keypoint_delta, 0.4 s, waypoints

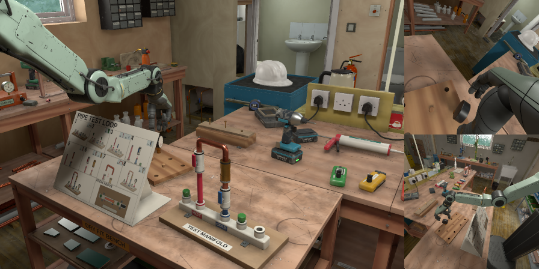R -198 524 1396, -5 98 -17, 27 18 95, 75, tips 19 9 148, 31 103 150, 8 103 150, -14 49 80. Base. Camera 1516, -1 37 93, 100 2 0

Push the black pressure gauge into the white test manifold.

R500525499502503512498497492t500506500i500495500m500495500r500500500 B500500500
